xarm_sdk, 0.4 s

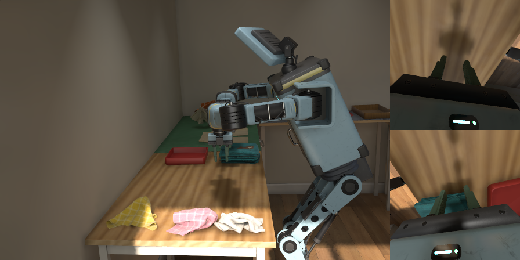R 417 -125 904, 0 1 -100, 100 -3 0, 41. L 426 101 901, 0 0 -100, -100 2 0, 41. Base. Camera 323 1791 1430, 13 -97 -22, -99 -12 -6
right.set_servo_cartesian([417.2, -124.8, 903.6, 179.8, -0.7, 88.4])
right.set_gripper_position(318)
left.set_servo_cartesian([425.7, 101.3, 901.0, 179.8, 0.2, -91.3])
left.set_gripper_position(315)
base.move(0.0, 0.0, 0.0)

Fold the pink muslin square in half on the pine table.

right.set_servo_cartesian([416.8, -124.7, 903.7, 179.8, -0.6, 88.4])
left.set_servo_cartesian([425.4, 101.4, 901.1, 179.8, 0.2, -91.3])
base.move(10.2, 70.2, 0.0)
